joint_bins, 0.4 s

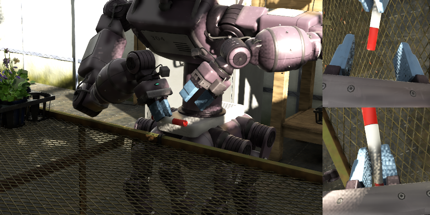R joints 91 10 -41 103 -143 89 0, 627 221 748, 14 58 -80, 97 -23 0, 17. L joints 6 90 35 132 -81 48 -75, 607 310 806, 31 -55 -77, -84 22 -50, 60. Torso joints 14. Camera 1857 1075 1157, -79 -55 -25, -58 82 2

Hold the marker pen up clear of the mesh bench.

126 128 126 137 123 131 136 0 130 130 124 126 129 125 120 163 128
